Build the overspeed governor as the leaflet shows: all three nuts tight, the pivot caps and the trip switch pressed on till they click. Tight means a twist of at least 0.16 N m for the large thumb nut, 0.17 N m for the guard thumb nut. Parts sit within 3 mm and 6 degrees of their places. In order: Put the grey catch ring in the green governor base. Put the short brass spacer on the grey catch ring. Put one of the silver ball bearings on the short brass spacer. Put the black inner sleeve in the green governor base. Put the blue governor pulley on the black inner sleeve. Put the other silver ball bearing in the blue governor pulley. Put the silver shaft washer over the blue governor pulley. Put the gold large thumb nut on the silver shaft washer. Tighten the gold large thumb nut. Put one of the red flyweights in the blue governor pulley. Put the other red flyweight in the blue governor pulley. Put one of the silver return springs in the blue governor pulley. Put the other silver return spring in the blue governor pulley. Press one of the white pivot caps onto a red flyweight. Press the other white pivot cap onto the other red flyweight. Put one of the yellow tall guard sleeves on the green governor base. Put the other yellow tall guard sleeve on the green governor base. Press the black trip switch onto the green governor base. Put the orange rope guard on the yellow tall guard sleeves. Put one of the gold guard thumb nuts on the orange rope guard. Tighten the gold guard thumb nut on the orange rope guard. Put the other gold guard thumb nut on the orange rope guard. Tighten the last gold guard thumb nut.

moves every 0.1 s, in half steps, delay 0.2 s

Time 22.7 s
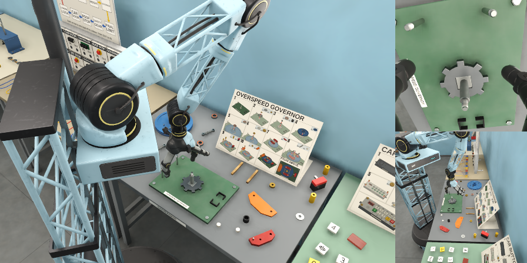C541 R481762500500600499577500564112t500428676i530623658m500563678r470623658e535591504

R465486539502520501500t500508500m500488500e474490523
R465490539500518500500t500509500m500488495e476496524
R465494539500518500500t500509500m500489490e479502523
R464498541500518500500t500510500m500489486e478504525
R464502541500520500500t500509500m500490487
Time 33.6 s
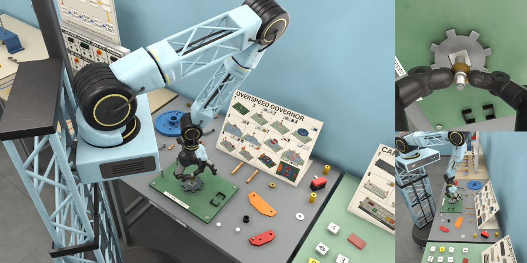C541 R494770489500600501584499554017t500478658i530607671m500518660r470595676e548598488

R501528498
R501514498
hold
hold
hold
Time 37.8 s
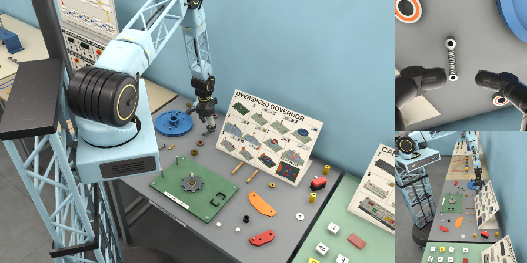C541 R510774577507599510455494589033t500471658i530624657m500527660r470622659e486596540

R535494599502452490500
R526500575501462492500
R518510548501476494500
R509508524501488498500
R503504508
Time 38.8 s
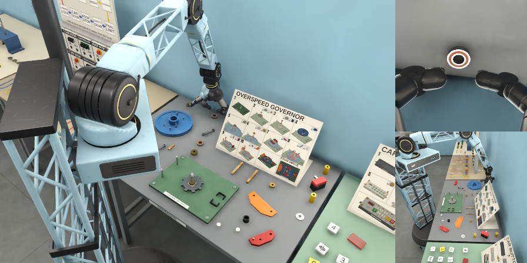C541 R521775609509599514415500553033t500471658i530625657m500527660r470622659e487610543

R503548497
R503536499503500499500
R501518498
R501508498
R502500501
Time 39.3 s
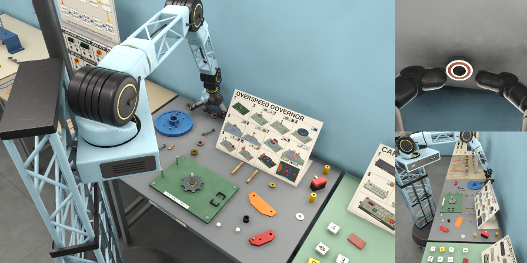C541 R521783609509598515415500553033t500471658i530625657m500527660r470622659e487617543

hold
hold
hold
Rt500502500m500498500r500502498
Rt500505500m500495500
Rm500495500
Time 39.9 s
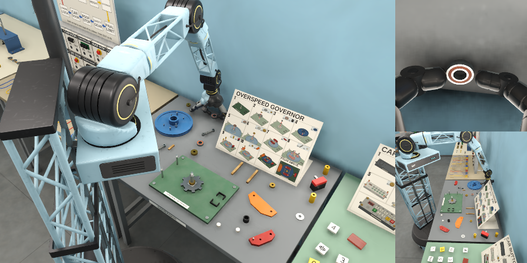C541 R521784609509598515415500553033t500471658i530625657m500527660r470622659e488618543

Rt500504500m500495500r500503497
Rt500499499m500499499
Rt500502498i500497503m500494497r500502498
Rt500505497i500493506m500489495r500498501
Rt500508496m500487494r500494504
Ri500492506r500493505
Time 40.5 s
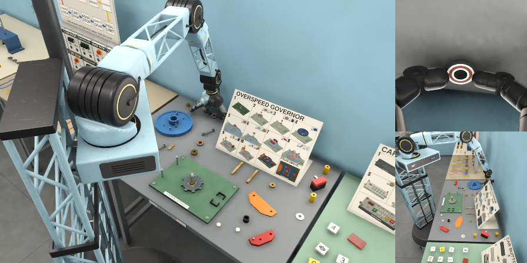C541 R521784609509598516415500553027t500473658i530625657m500523660r470621661e488618543

Rt500509496i500492506m500486494r500495503
Ri500492506r500499501
Ri500492506r500501499
Ri500492506
hold
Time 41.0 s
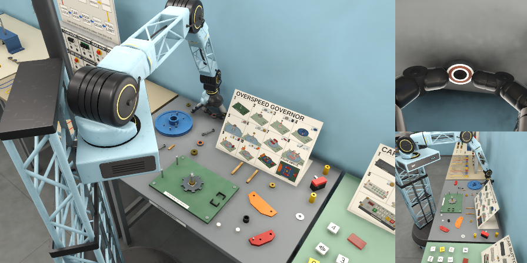C541 R521784609509598516415499553026t500473658i530616664m500523660r470606672e488618543

R501496498498502499500i500492505r500497502
R500488496i500492506r500494503
R498476486499508497500
R493468471500514500500i500492505
R485458450501524503500i500498501r500496502
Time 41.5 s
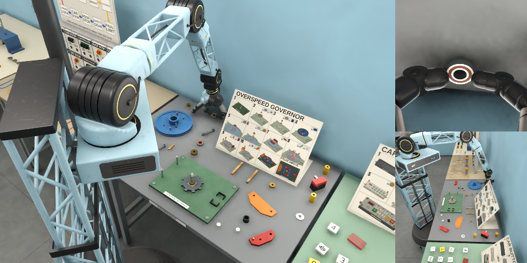C541 R521783609508598515416499554026t500473658i530611668m500522660r470605672e488617543

R478452427500534504500r500495502
R470452410498538504500
R465458401499538502500i500506496r500496502
R464466394497536501500
R466474390497532501500
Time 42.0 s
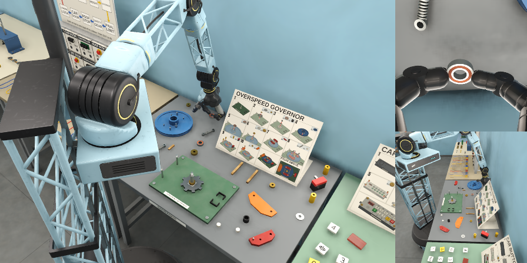C541 R517773595510599514430497572026t500473658i530602674m500522660r470597675e485600542

R468478389497530503500
R472482387497528501500
R475484386497528501500
R476484386497526501500
R478484387497526501500
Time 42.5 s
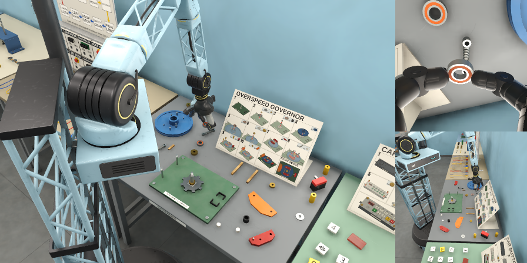C541 R509766567512599510453497588026t500473658i530603673m500522660r470595676e481585539

R479484385497526501500e522472481
R479484385498526499500e530476478
R479482385498526499500e535480476
R480484384498526499500e539484476
R479484385497526501500e545488474
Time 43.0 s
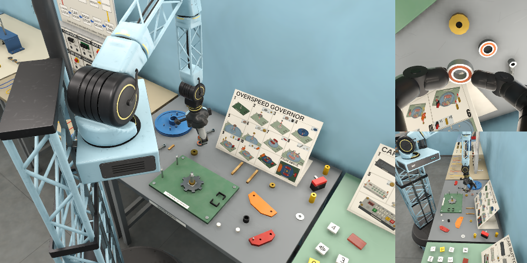C541 R503761539514599506475498597026t500473658i530603673m500522660r470595676e487577534

R479484385498526499500e550498472
R479486385498526499500
R479492385498524499500
R479500394498522499500
R483506411498520499500
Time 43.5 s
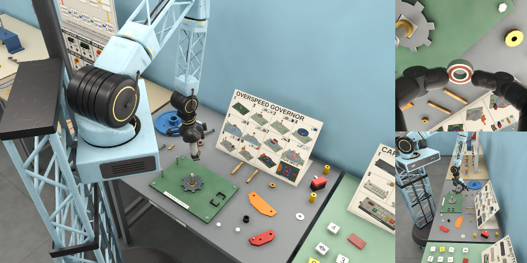C541 R498757510516599502497499600026t500473658i530603673m500522660r470595676e499575527

R487510435498514499500
R492510459498508499500
R496506480
hold
hold
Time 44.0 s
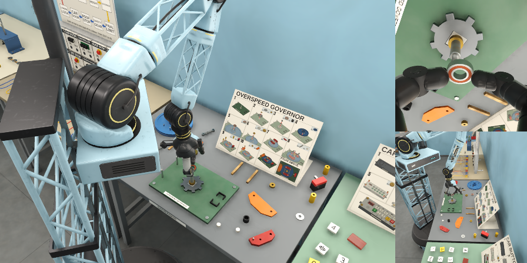C541 R494758490517598498512499599026t500473658i530603673m500522660r470595676e510582523

hold
R501506498498500499500
R501512498496500498500
R501518498496500498500
R500522500
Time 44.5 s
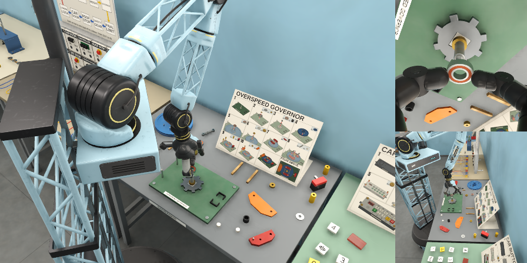C541 R494759489517598498512500599026t500473658i530603673m500522660r470595676e510583524

R499524497
R499524497
R500520500
R500516500
hold
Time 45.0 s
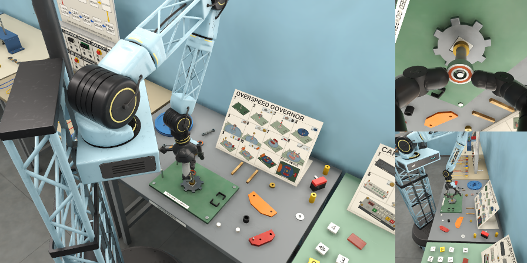C541 R494764489518598496512502599026t500473658i530603673m500522660r470595676e509590527

hold
R500500500
hold
Rt500510495m500487495r500499500
R500510500
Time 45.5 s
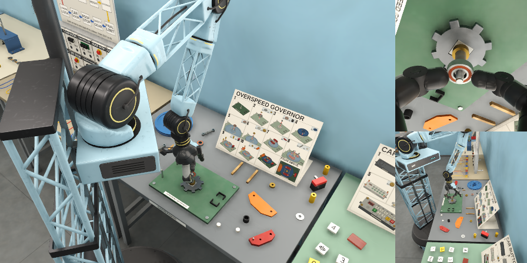C541 R494766489518598496512502599026t500473658i530603673m500522660r470595676e510592527

R500530500
R500542500
R500542500
R501528498
R501514498
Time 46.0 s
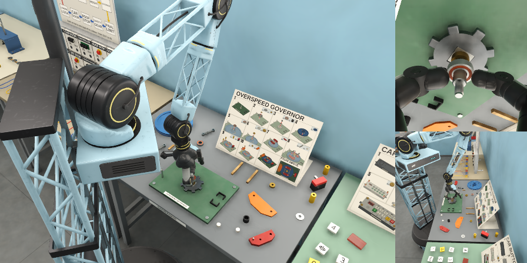C541 R494772489518598496512502599026t500474658i530603673m500523661r470594676e510597528

hold
R500502500
hold
Rt500507496i500504498m500490495
Rt500502499i500501499m500496499
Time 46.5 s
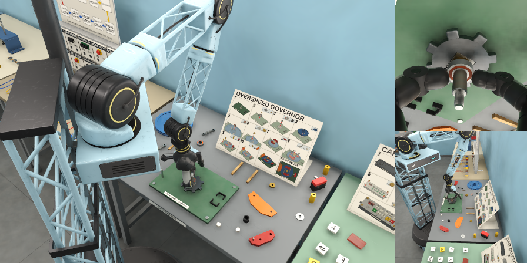C541 R494775489518598496512502599026t500474658i530603673m500523661r470594676e511601529

Rt500499500i500499500m500500501
Ri500499501m500501500
Rt500499500i500496502m500502500
Rt500498500
Rt500496500i500501500m500505500r500504498
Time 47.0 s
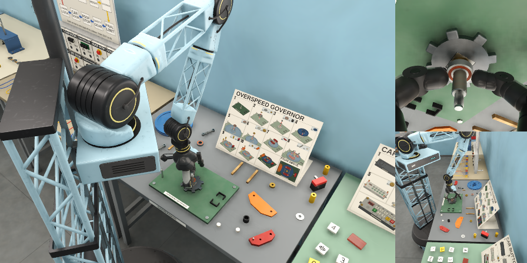C541 R494775489518598496512502599027t500473658i530603673m500523661r470594676e511602529

Rt500497500i500508495r500511494
Ri500516489r500517491
Ri500517488m500501500r500517490
Rt500501500i500514490r500515490
Rt500501500i500510492r500513490
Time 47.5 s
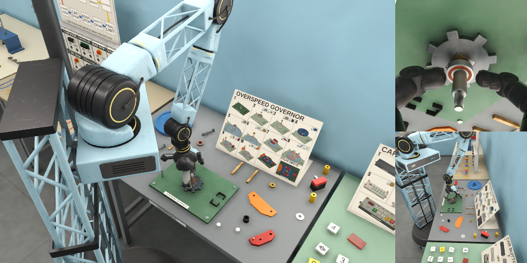C541 R494775489518598496512502599035t500470658i530611668m500528661r470607670e511602529

Rr500510492
Ri500503497
Ri500502498r500503497
hold
R506494496499500502500t500501500i500504497m500499500r500501499
R516484489498498504500
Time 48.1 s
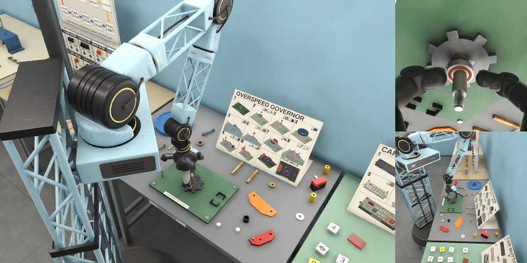C541 R494775489518598496512502599034t500471658i530622659m500528661r470623658e511602529

R536480479498496510500i500502498
R558488463497492516500
R578496449497488521500
R582502440498486523500
R580500435498488523500
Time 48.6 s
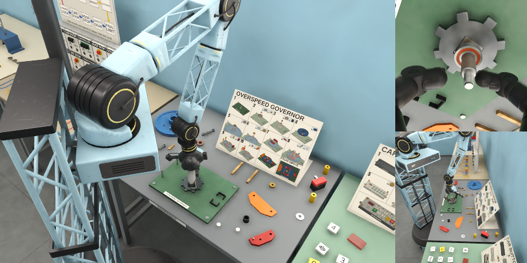C541 R500772485513599495509504600033t500471658i530625657m500527661r470625657e519596521

R577500436499488522500
R575500435499488522500
R575500435499488522500
R575500435499488522500
R572500436499488522500
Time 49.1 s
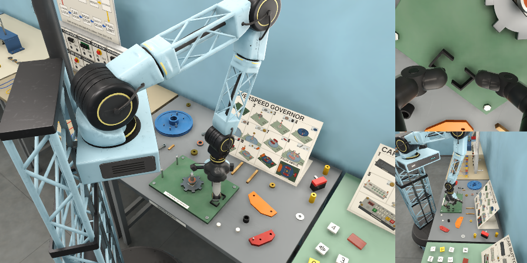C541 R518773470494600495496505600033t500471658i530625657m500527661r470625657e543591492

R570502437501488522500
R569502439502488521500e545506365
R569504439502488521500e536514380
R561506446503490519500
R546510461502494516500
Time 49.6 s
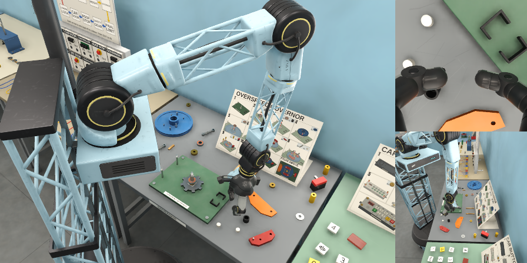C541 R536773454477597493484503599033t500471658i530625657m500527661r470624657e558590458

R527514475500496509500
R511510490
R503504499500500500500
hold
hold
